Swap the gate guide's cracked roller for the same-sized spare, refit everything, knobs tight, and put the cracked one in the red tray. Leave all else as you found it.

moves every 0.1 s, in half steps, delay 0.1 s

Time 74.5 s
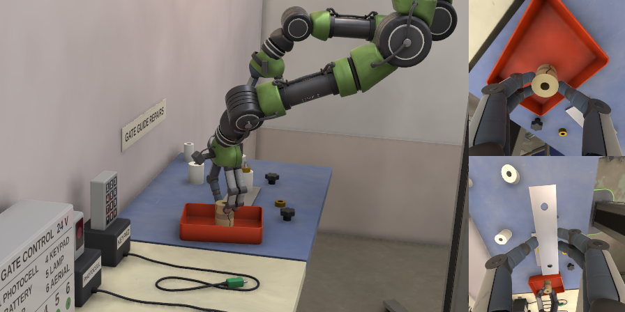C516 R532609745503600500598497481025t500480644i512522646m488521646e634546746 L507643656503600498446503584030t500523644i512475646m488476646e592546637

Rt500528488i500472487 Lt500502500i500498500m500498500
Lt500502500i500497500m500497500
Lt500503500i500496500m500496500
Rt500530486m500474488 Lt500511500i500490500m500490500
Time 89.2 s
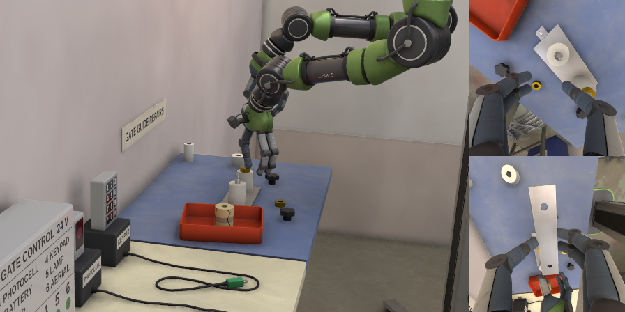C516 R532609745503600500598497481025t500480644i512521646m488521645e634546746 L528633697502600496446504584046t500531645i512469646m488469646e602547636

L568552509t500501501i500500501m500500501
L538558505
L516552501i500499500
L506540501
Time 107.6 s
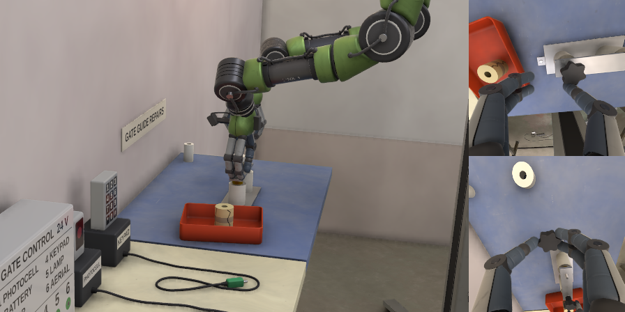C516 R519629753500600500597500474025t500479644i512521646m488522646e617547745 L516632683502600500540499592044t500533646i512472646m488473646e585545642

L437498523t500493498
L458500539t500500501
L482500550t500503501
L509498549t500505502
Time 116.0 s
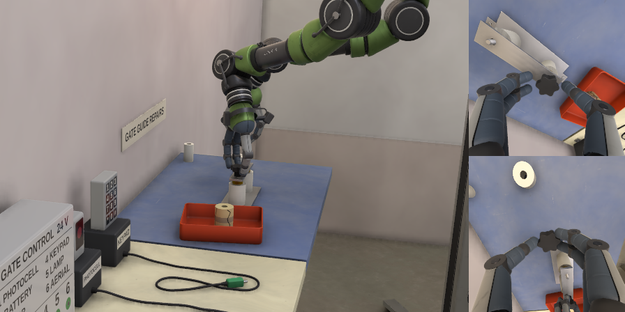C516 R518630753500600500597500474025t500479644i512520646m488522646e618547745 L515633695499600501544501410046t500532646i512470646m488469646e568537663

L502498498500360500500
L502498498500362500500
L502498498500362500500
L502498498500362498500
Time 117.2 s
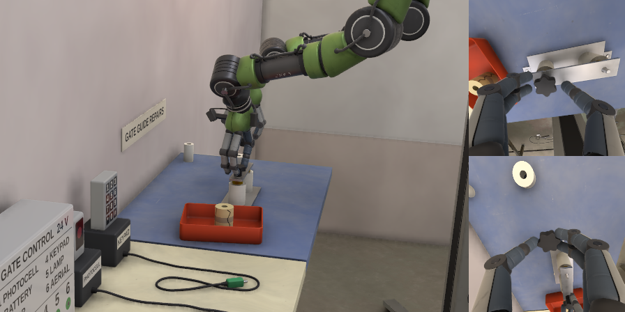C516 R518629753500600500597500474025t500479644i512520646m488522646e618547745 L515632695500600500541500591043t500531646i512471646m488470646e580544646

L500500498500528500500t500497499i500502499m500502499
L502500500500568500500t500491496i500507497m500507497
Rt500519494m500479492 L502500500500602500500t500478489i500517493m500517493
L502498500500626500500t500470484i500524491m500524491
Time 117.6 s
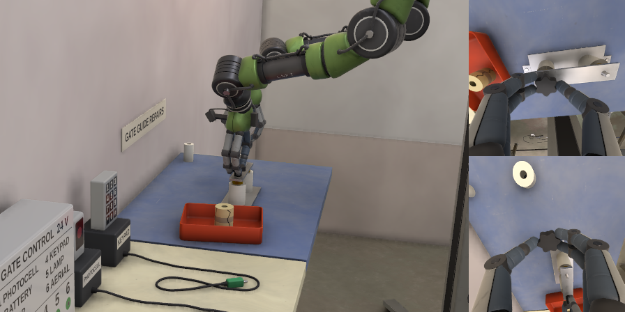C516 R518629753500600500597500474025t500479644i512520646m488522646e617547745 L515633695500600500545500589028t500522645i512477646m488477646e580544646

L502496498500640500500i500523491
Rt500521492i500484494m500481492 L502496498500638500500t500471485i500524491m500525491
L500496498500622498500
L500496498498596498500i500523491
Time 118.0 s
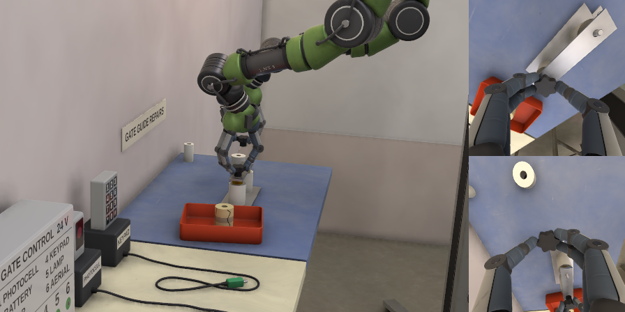C516 R518630753500600500597500474025t500478645i512519645m488520645e618547745 L515633695499600500593501536024t500520644i512480645m488478645e569540653

L500496498498558498500m500525490
hold
L500496498500510500500
hold
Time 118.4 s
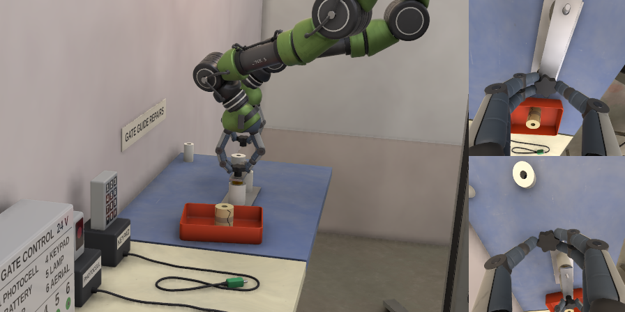C516 R518630753500600500597500474025t500478645i512519645m488520645e618547745 L515633695500600500600500495024t500520644i512480645m488478645e564537658

hold
L500496498500520500500
L498496500500540500500
L498496500500568500500
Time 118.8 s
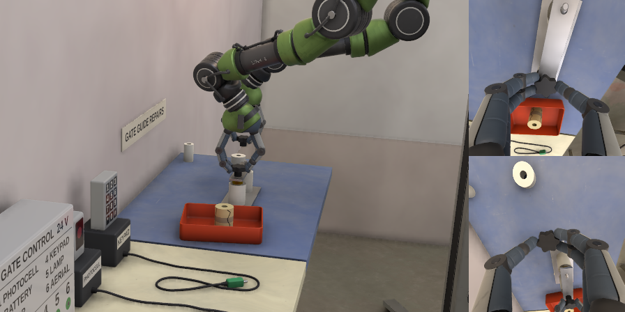C516 R518629753500600500597500474025t500478645i512519645m488520645e618547745 L515633695500600500600500492024t500520644i512480645m488478645e564537658

L498496500500586500500
L498496498500598500500
L498496500500600500500
L498496500498592500500
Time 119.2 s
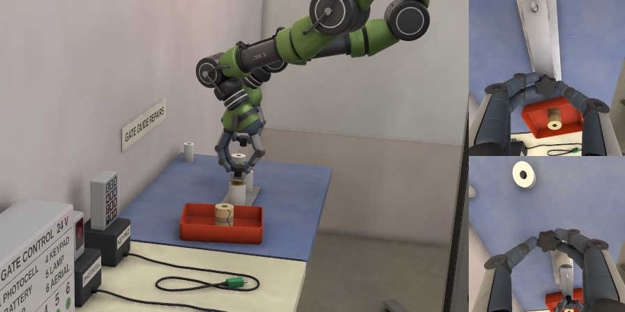C516 R518629753500600500597500474025t500478645i512519645m488520645e618547745 L515633695500600500588500452024t500520644i512480645m488478645e564536661

L498496500498576500500
L498494500498550500500
hold
hold
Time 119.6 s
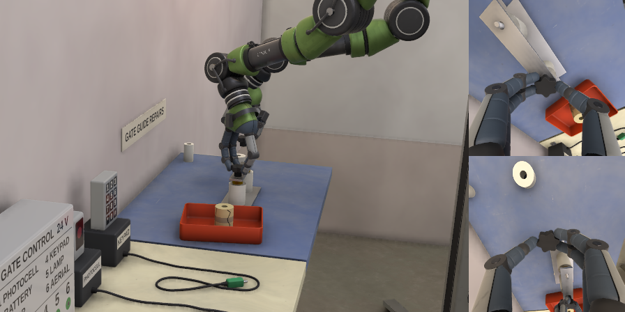C516 R518630753500600500597500474025t500478645i512519645m488520645e618547745 L515633694500600500558500419024t500520644i512480645m488478645e566536663

hold
hold
L498496502500528502500
L498496502500558500500
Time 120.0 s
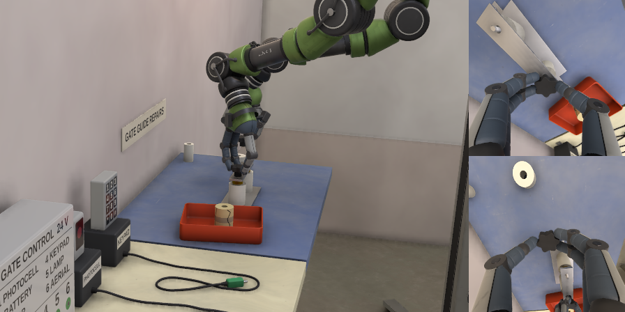C516 R518629753500600500597500474025t500478645i512519645m488520645e618547745 L515633694500600500555500416024t500520644i512480645m488478645e566536663

L498496502502596500500
L498496502500622500500
Rt500522491i500485495m500482493 L498496502500638502500
L497494504500642502500
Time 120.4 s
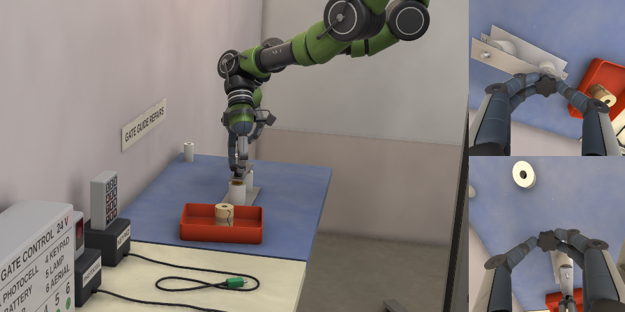C516 R518629753500600500597500474025t500478645i512519645m488520645e618547745 L515633694501600501506501400024t500521644i512480645m488479645e571539662

L497494504500628502500
L497494504500606502500
L499494504500570502500
hold
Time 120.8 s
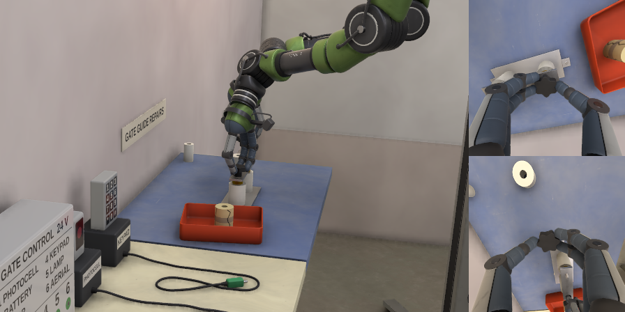C516 R518629753500600500597500474025t500478645i512520646m488521645e617547745 L515633694501600500441501419024t500521644i512480645m488478645e582543655

hold
hold
hold
L499494504502526502500
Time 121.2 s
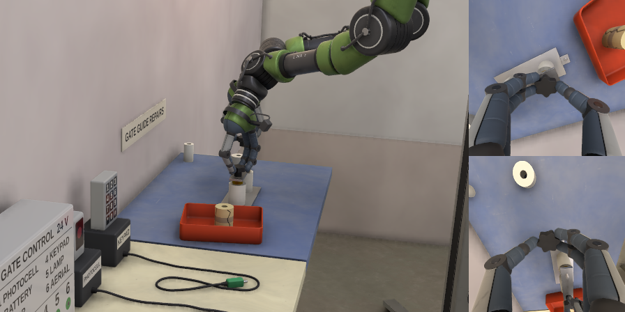C516 R518630753500600500597500474025t500478645i512520646m488521645e617547745 L515633694501600500433500425024t500521644i512480645m488478645e584544653

L499494504502556502500
L499496506502592502500
L501496506502614502500
L501494506502628502500
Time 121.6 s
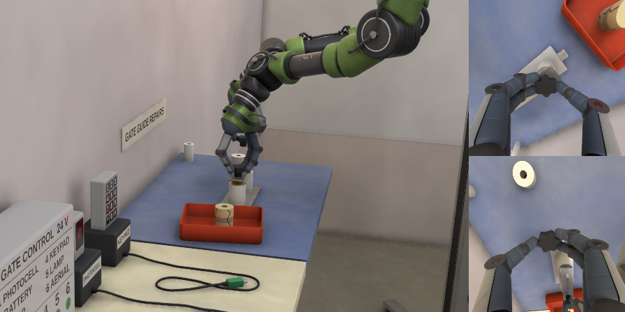C516 R518629753500600500597500474025t500478645i512520646m488521645e618547745 L515633694501600500413501450024t500521644i512480645m488479645e588545649

L501494506502630502500
L501494504502620502500
L501494504501600504500
L501494504501568504500
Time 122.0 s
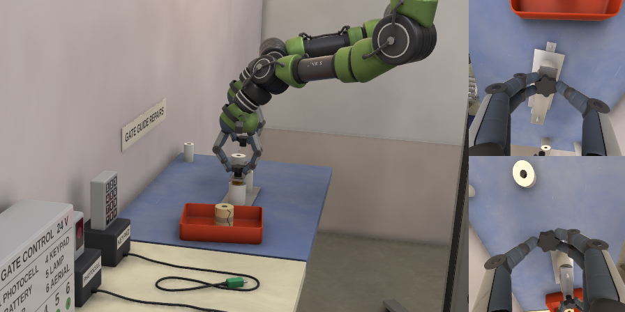C516 R518630753500600500597500474025t500478645i512520646m488521645e617547745 L514633694502600499402502518024t500521644i512480645m488479645e594547642

hold
hold
hold
hold
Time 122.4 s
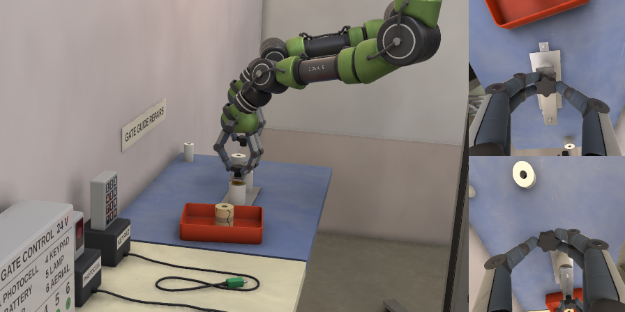C516 R518629753500600500597500474025t500478645i512520646m488521645e618547745 L514633694500600499408500539024t500521644i512480645m488478645e596547640

hold
Lt500483494i500513496m500515496
L503494505t500498500i500501500m500502500
L503494505502500500500t500501500i500499500m500499500
L504496503502496500500t500502500i500498500m500498500
L504496503502476500500t500503499i500497499m500497499
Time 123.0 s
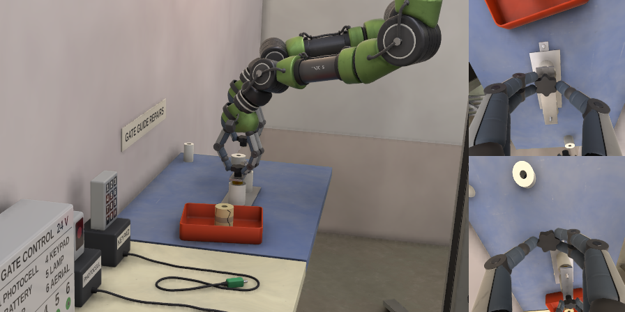C516 R518629753500600500597500474025t500478645i512520646m488521645e618547745 L514633695500600500408500539029t500523645i512478646m488477646e596547640

L504498503500448500500t500506500i500493500m500494500
L502498500500416500500t500507501i500492500
L502500500500392500500
L500498498500376502500t500503501m500497501
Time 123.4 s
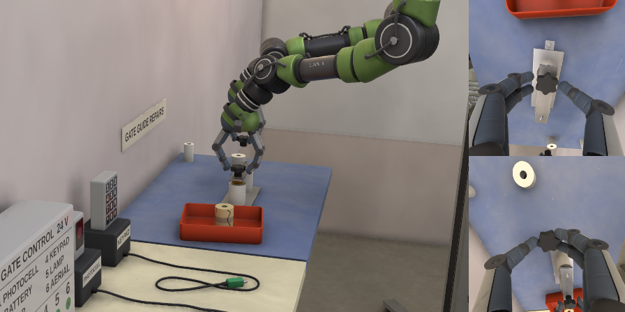C516 R518629753500600500597500474025t500478645i512520646m488521645e617547745 L515633695501600500400501510041t500529645i512471646m488471646e595547641

L500498500500368502500t500502500i500499500
L500498500500366502500m500499500
L500498500500364500500t500501500
L500498500498364500500
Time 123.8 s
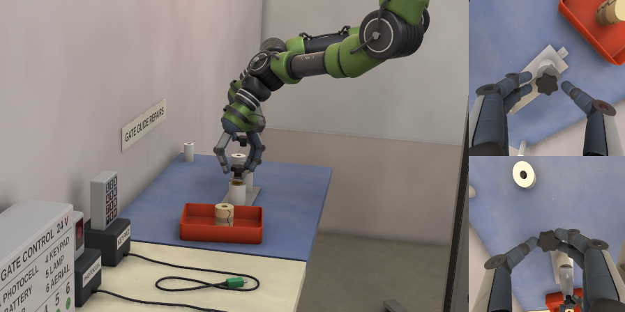C516 R518630753500600500597500474025t500478645i512520646m488521645e617547745 L515633695500600501419501441045t500532645i512469646m488469647e589545648

L502498498498364500500
L502498498498366500500
L502498498498366500500
L502496498500366498500
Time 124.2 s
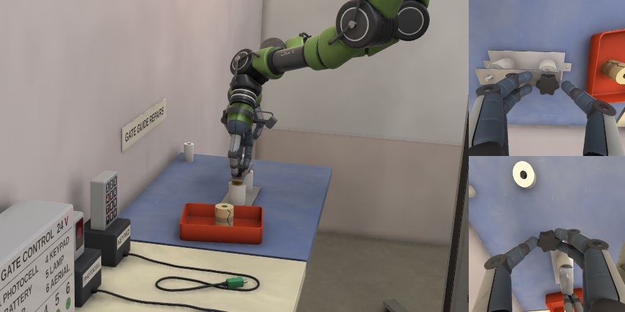C516 R518630753500600500597500474025t500478645i512520646m488521645e617547745 L515633695499600500483500401046t500532645i512469646m488469646e578541658

L502496498500364498500
L502496498500364498500
L502498498500366500500
L503498496498366498500
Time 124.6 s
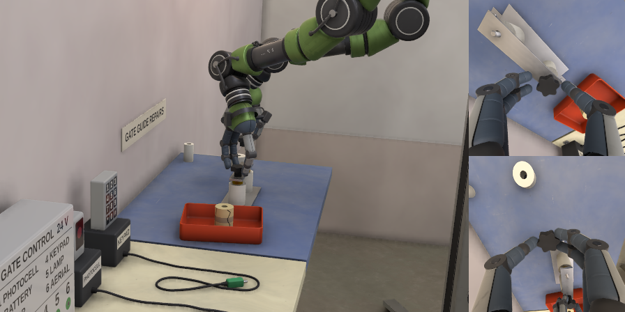C516 R518630753500600500597500474025t500478645i512520646m488521645e618547745 L515633695500600501556501417046t500532645i512469646m488469646e567537663

L503498496500366498500
L500496498500366498500
L502498498500366500500
L502498500500364500500
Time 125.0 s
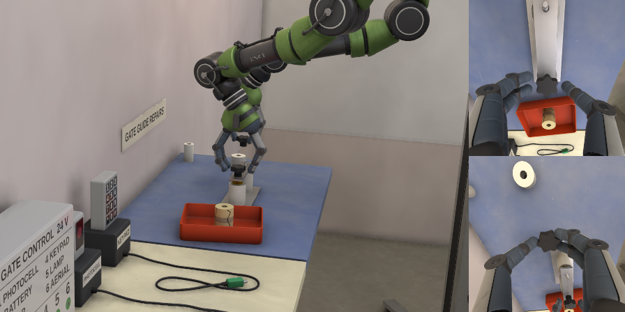C516 R518630753500600500597500474025t500478645i512520646m488521645e618547745 L515632695500600500598500478046t500532645i512469646m488469646e563536660

L504500499500366500500
L502498498502380498500
L502498498502400498500t500497500i500502500m500503500
L502498500502434500500t500489500i500511500m500511500
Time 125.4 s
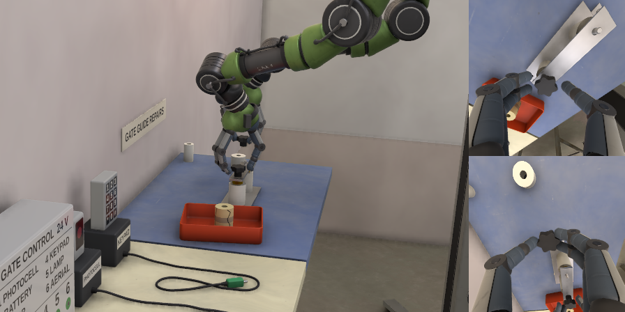C516 R518629753500600500597500474025t500478645i512520646m488521645e618547745 L515633695500600500587500549046t500532645i512469646m488469646e569540653

L502498500500468500500t500488500m500512500
L502498498500514500500t500490500i500511500m500510500
L502498498500552500500t500495498i500503499m500504498
L502500498500590500500t500484493i500511496m500513495
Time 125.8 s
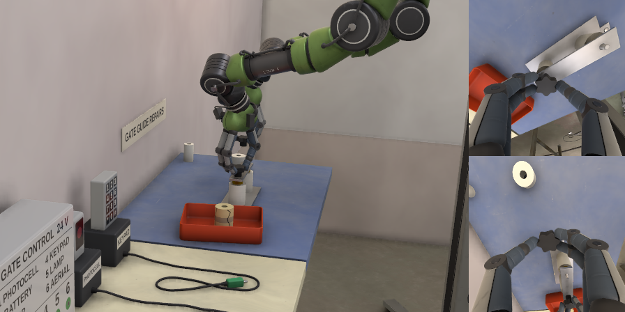C516 R518629753500600500597500474025t500478645i512520646m488521645e618547745 L515632695500600500579500562028t500523646i512478647m488477647e573542650

L502500498500618500500t500472485i500520491m500522490
L502498498500636500500t500471485i500521491m500523490
L500496498500642500500t500472486i500520492m500523491
L500496498500628500500t500472485i500520492m500524490
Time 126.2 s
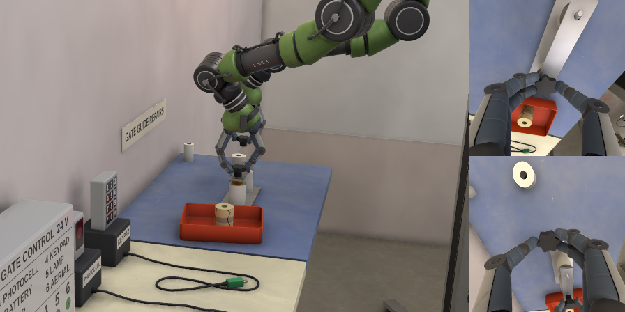C516 R518630753500600500597500474025t500478645i512520646m488521645e618547745 L515633695500600500600500502024t500521644i512480645m488478646e566538656

L500496498498608500500
L498496498498572500500
hold
hold
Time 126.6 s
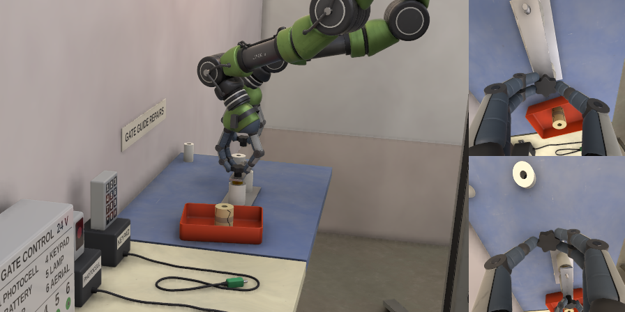C516 R518630753500600500597500474025t500478645i512520646m488521645e618547745 L515633695500600500585500448024t500520644i512480645m488478646e564536662

L498494500500504500500
hold
hold
hold
L498496500500526500500
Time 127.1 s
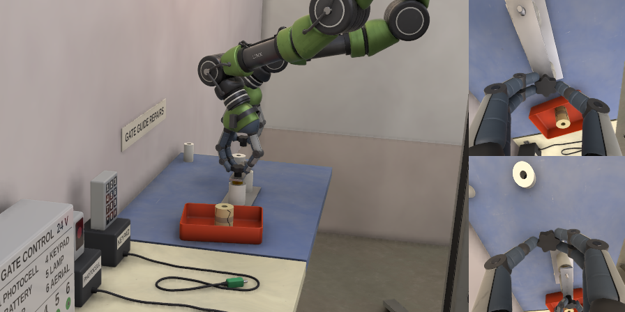C516 R518630753500600500597500474025t500478645i512520646m488521645e618547745 L515633695500600500583500445024t500520644i512480645m488478646e564535662

L498496500500558500500
L498496500500596500500
L498496500500620502500
L498496502500636502500
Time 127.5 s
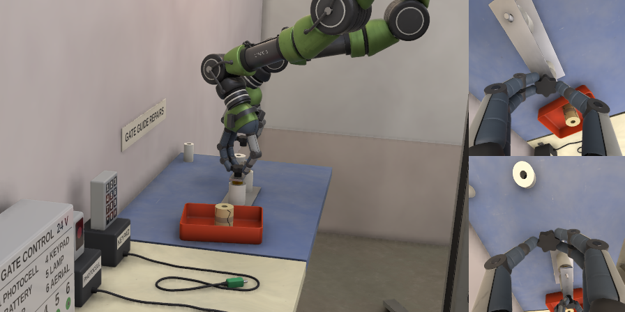C516 R518629753500600500597500474025t500478645i512520646m488521645e618547745 L515633695500600500567500426024t500521644i512480645m488478646e565536663

L498496502500640502500
L498494502500628502500
L498494502498606502500
L498494502498570502500
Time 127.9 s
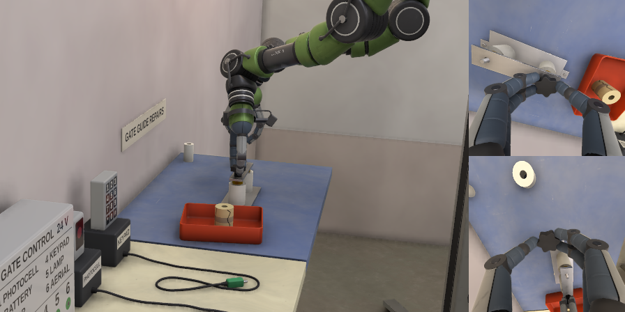C516 R518629753500600500597500474025t500478645i512520646m488521645e618547745 L515633694500600501498501400024t500521644i512480645m488479646e574540660

hold
hold
hold
hold
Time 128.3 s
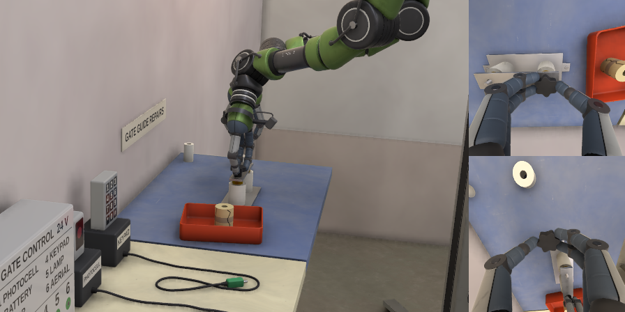C516 R518630753500600500597500474025t500478645i512520646m488521645e617547745 L515633694501600499468500405024t500521644i512480645m488479646e578542658

L497494504502528500500
L497494504502558500500
L497494504502596500500
L499494504502620502500
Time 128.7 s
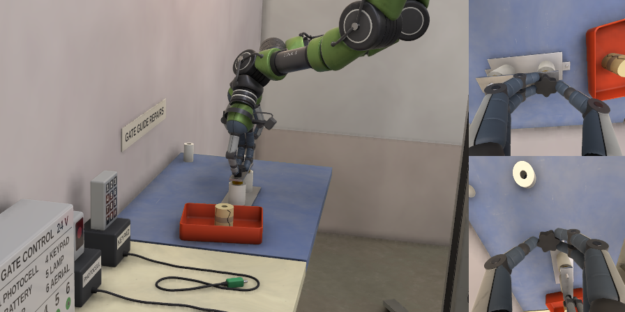C516 R518630753500600500597500474025t500478645i512520646m488521645e618547745 L515633694501600500457500410024t500521644i512480645m488479646e580543656

L499496506502636502500
L499494506502640502500
L501494506501628504500
L501494506501606504500
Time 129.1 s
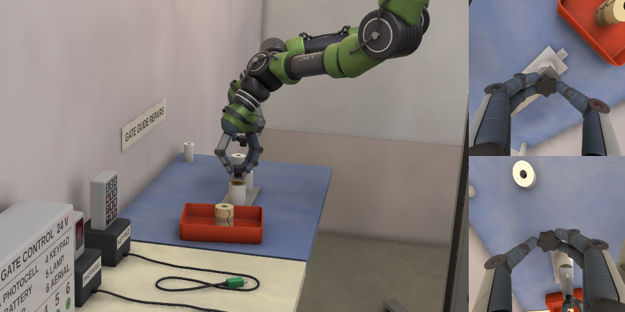C516 R518629753500600500597500474025t500478645i512520646m488521645e618547745 L515633694502600500409502458024t500521644i512480645m488479646e589546647

L501494504501570504500
hold
L501494504
hold
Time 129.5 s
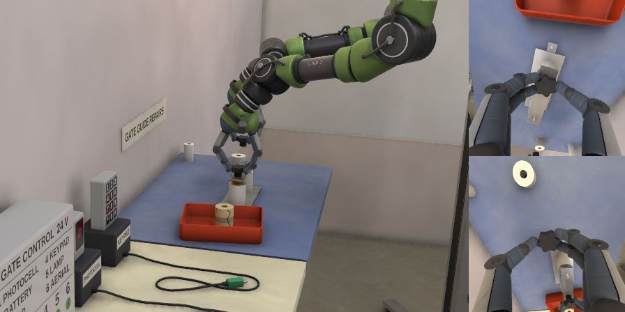C516 R518629753500600500597500474025t500478645i512520646m488521645e617547745 L514633694500600499400501505024t500521643i512480645m488479646e594547642

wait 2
Lt500485495i500510497m500513496
Lt500501500i500501500m500501500
Lt500501500i500499500m500499500
L501496504502496500500t500502500i500498500m500498500
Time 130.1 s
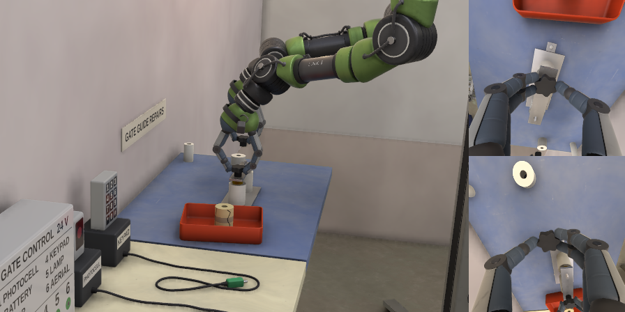C516 R518629753500600500597500474025t500478645i512520646m488521645e618547745 L514633694500600499400500506026t500522644i512479645m488478646e594547642

L501496504502474500500t500503500i500497500m500497500
L502498502502446500500t500506500i500494500m500494500
L504498501500410500500t500507501i500492500m500494500
L502500498500384500500i500493500
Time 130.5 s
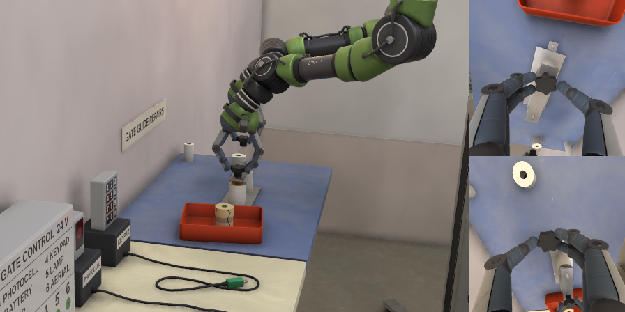C516 R518629753500600500597500474025t500478645i512520646m488521645e617547745 L514632695500600500400500495035t500526644i512475646m488474646e594546643

L502498500500368500500t500503501i500496501
L500498498500362500500i500499501
L502498498498362500500
L502498498498362500500t500501500
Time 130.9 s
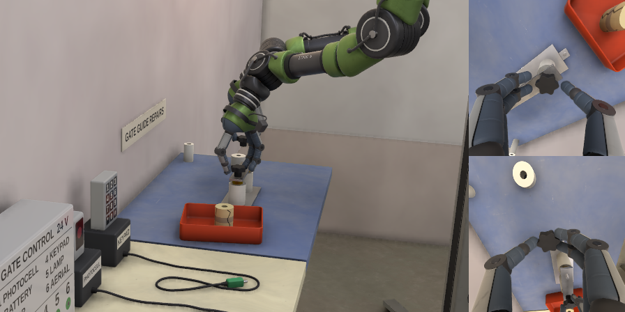C516 R518630753500600500597500474025t500478645i512520646m488521645e617547745 L515633695500600501426501433045t500531645i512468646m488470646e586545651

L502498498498362500500
L502496498498360500500
L502496498498360498500
L502496498498360498500
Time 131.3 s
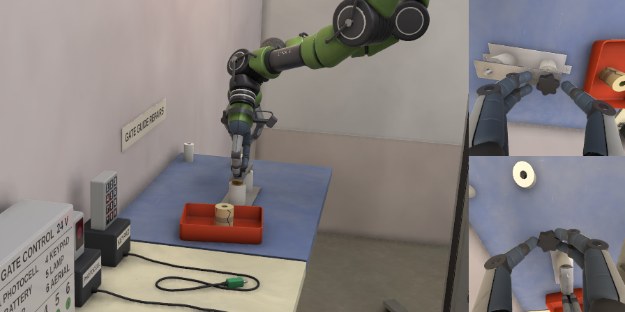C516 R518630753500600500597500474025t500478645i512520646m488521645e618547745 L515633695499600501495501400046t500532645i512469647m488470646e575540660

L502498498500360498500
L503498496500362500500
L501498496500362500500
L503498496500364498500
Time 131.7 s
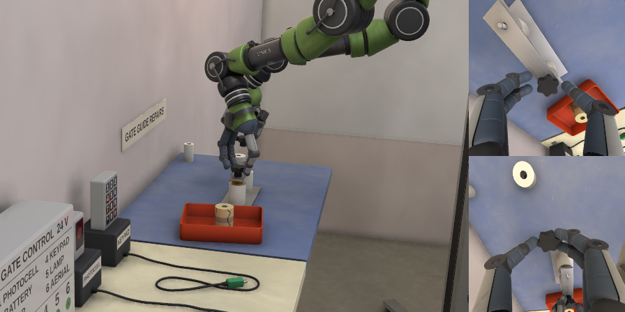C516 R518630753500600500597500474025t500478645i512520646m488521645e618547745 L515633695499600500568501426046t500532645i512469647m488470646e565536663

L500496498500378498500
L502498498500400498500t500496500i500504500m500503500
L502498498500436498500t500488500i500512500m500511500
L504500499500472500500i500512500
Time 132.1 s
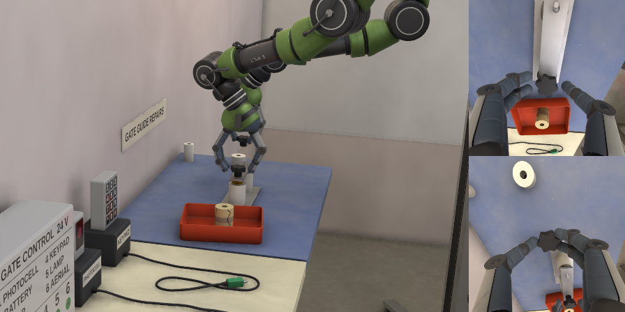C516 R518630753500600500597500474025t500478645i512520646m488521645e618547745 L515632695500600500599500488044t500531645i512470647m488470646e564536659

L502498500500516500500t500496500i500504500m500503500
L500498500500554500500t500491497i500507498m500506498
L500498500500592500500t500479490i500517493m500516494
L500498498500620500500t500468483i500525489m500525490
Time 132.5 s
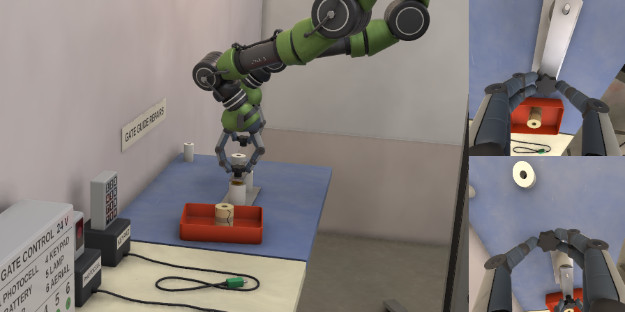C516 R518629753500600500597500474025t500478645i512520646m488521645e618547745 L515633695500600500600500490028t500523645i512478647m488477646e564536658

L498498498500638500500i500522491
L498496498500642500500t500469484m500525490
L496496497500630500500
L496496499500608500500
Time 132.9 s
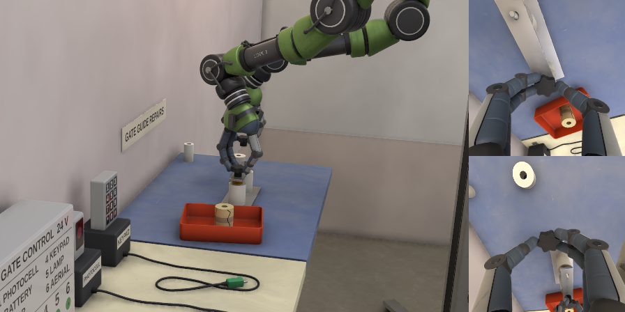C516 R518629753500600500597500474025t500478645i512520646m488521645e618547745 L516633695500600500570500429023t500521644i512482645m488479645e565536663

L496496499500572502500
L496496501498540502500
L496496501
hold
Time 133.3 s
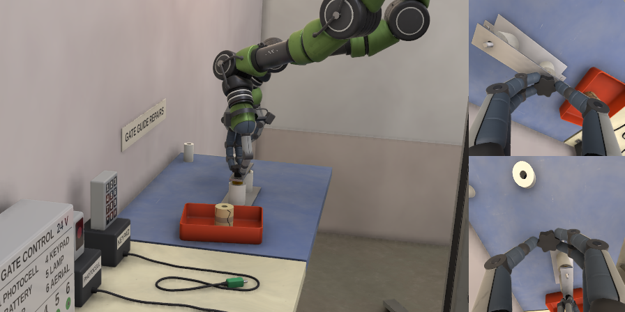C516 R518629753500600500597500474025t500478645i512520646m488521645e617547745 L516633694500600500532500405023t500521644i512482645m488479645e569538663

hold
Rt500523491i500485495m500482494 Lt500476489i500516494m500519493
Lt500492497i500506498m500507498
Lt500501500i500499500m500499500
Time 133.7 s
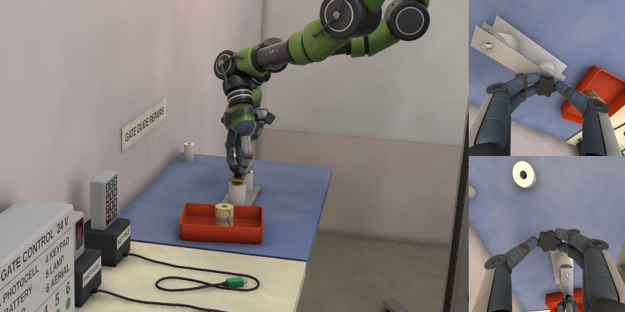C516 R518629753500600500597500474025t500478645i512520646m488521646e617547745 L516633694500600500531499405024t500521644i512482645m488479645e569538663

R502498498 L496494501t500502500i500498500m500498500
R501492496500498500500 L496486501502506500500t500502500i500497500m500497500
R502486488500496500500 L498474500502506500500t500502500i500496500m500496500
R502484470500490500500 L498454491502508500500t500511501i500486501m500489501
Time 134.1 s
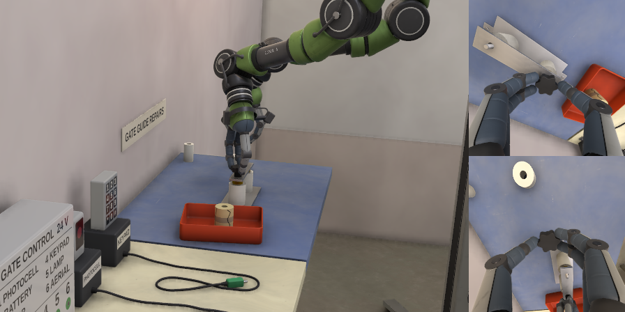C516 R518629753500600500597500474025t500479645i512520646m488521646e618547745 L515632695500600500529500404032t500526645i512479645m488476646e570538663

R504486446500484500500 L497438481500512502500t500513500m500490501
R505490420500476500500 L494442454500516502500t500509501m500492501
R505492397500470500500 L489456429500518500500t500503500
R506494385500466500500 L484474401500522500500i500498500m500498500
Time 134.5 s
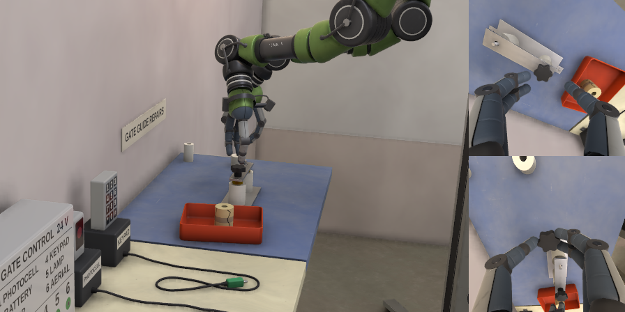C516 R518627744500600500599500484025t500479645i512520646m488521646e619547745 L514623691500600500522500402054t500537645i512466646m488466647e574541658

R504496383500466500500 L477486384498524500500t500499500
R504496395498470500500t500525488i500482493m500479491 L477492375498526500500i500499500
R504498413498476500500t500523490i500483494m500480492 L475494373498526500500
R503504442498484500500t500526488i500480493m500477491 L477494374500526502500
